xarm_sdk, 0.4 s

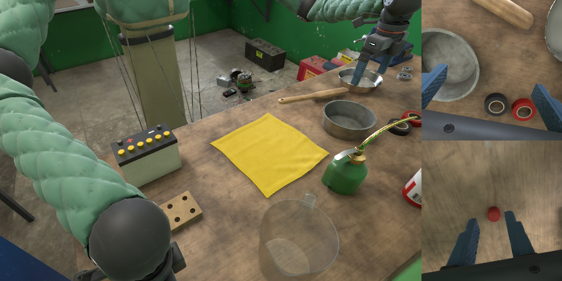R 1002 -327 926, 0 0 -100, -100 -3 0, 34. L 808 420 1021, 0 0 -100, 0 100 0, 110. Base. Camera 1150 -291 1396, -64 31 -70, 48 88 -5
right.set_servo_cartesian([1001.7, -326.7, 925.6, -179.8, 0.0, -88.5])
right.set_gripper_position(263)
left.set_servo_cartesian([807.9, 420.3, 1020.5, -179.9, -0.2, 180.0])
left.set_gripper_position(850)
base.move(0.0, 0.0, 0.0)

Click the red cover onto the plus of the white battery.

right.set_servo_cartesian([999.5, -323.7, 900.7, -179.8, 0.0, -88.5])
base.move(0.0, 0.2, 0.0)
